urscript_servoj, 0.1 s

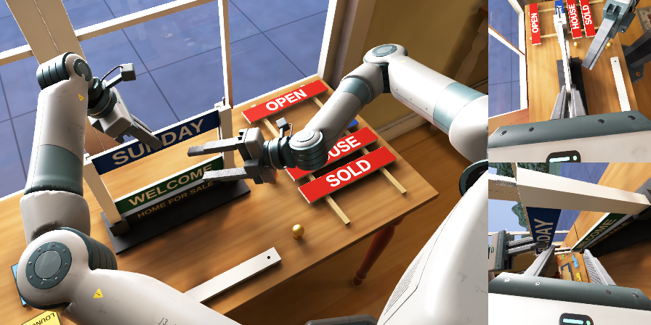R joints 67 39 -90 133 2 -66 -5, 617 -25 220, 81 47 -36, -37 -7 -93, 73. L joints 89 17 -76 62 -73 91 -65, 711 21 277, -17 -40 -90, -93 38 1, 8. Torso joints 716. Base. Camera 179 340 951, 39 -47 -79, -78 -63 -2
servoj([1.1764, 0.6826, -1.5627, 2.3275, 0.0292, -1.1554, -0.0902]) # right
rq_move(109) # right
servoj([1.5508, 0.2934, -1.3301, 1.0793, -1.2813, 1.5883, -1.1421]) # left
rq_move(238) # left
set_torso([0.716])
set_base([0.000, 0.000, 0.0000])

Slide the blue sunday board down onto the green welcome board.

servoj([1.2424, 0.8043, -1.6157, 2.3403, 0.3908, -0.9902, -0.1467]) # right
servoj([1.4680, 0.3044, -1.3681, 1.0963, -1.3182, 1.5024, -1.1772]) # left
rq_move(254) # left
set_base([0.000, 0.000, 0.0002])
